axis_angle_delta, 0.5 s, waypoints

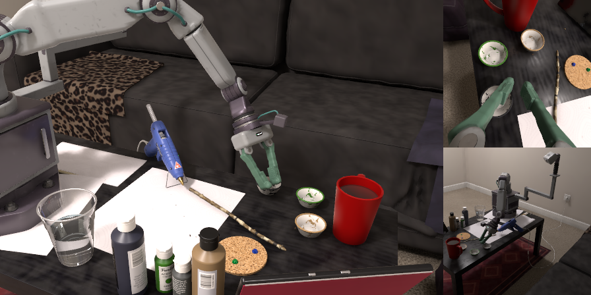R 511 253 53, 53 -26 -81, -45 -90 0, 15. Camera 678 -470 502, -33 83 -45, 92 38 3

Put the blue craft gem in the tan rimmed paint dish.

position: 1.8 -10.4 0.3; rotation: 0.38 0.43 -0.82 34.8; gripper: 2.1
